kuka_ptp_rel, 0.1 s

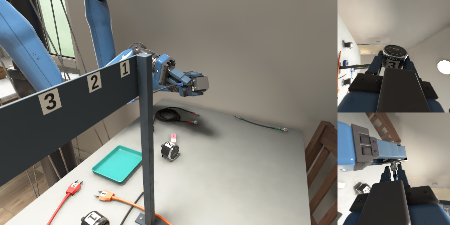R joints -54 11 110 -59 -82 -21, 515 64 276, 91 -19 -37, 29 -35 89, 22. L joints 5 -3 98 111 -54 -9, 555 84 273, 62 -71 34, -22 25 94, 56. Torso joints 710. Base. Camera 702 -648 558, -29 83 -48, 94 34 2

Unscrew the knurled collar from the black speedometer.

R: PTP_REL {A1 0.67, A2 0.38, A3 0.82, A4 2.41, A5 -0.96, A6 -0.16}
R: GRIP(29.8)
L: PTP_REL {A1 -0.01, A2 0.05, A3 -0.09, A4 0.01, A5 0.00, A6 -0.03}
L: GRIP(46.6)
